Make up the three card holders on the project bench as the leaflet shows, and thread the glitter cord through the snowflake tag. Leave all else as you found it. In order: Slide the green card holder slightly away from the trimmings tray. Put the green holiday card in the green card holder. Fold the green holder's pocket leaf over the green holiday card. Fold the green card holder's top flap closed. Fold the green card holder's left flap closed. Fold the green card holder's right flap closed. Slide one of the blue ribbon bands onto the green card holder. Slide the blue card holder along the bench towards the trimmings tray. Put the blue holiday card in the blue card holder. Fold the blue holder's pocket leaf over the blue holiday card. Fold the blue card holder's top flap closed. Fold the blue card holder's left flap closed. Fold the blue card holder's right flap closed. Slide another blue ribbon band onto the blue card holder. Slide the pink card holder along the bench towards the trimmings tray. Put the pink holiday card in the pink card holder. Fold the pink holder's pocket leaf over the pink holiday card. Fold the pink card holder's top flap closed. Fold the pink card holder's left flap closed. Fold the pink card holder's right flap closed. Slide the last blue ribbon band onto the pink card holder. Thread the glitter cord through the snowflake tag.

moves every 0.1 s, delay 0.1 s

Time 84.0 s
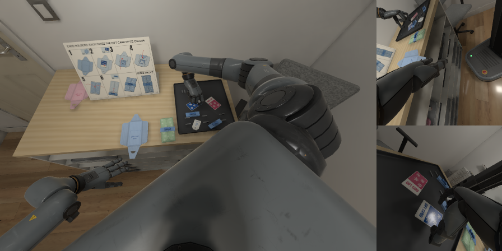C563 R509660370487598488557497418037t517509614i527583615m506544575r487540567e556580338 L411661260477596487435475428047t571413587i534354593m506344598r478352592e388563176

R499506500
R499505500
R500505500
R501506500
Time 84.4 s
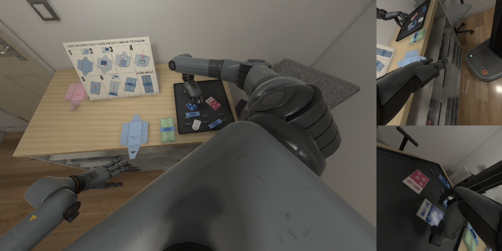C563 R509662370487598488557497418037t517509614i527583615m506544575r487540567e555581337 L411661260477596487435475428047t571413587i534354593m506344598r478352592e388563176

R500506500
R500505500
R500505500
R500506500
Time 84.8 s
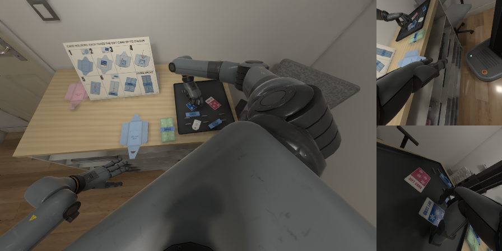C563 R509665370487598488557497418037t517509614i527583615m506544575r487540567e553582337 L411661260477596487435475428047t571413587i534354593m506344598r478352592e388563176

R500506500
R501499499
Ri500500501
R500500501
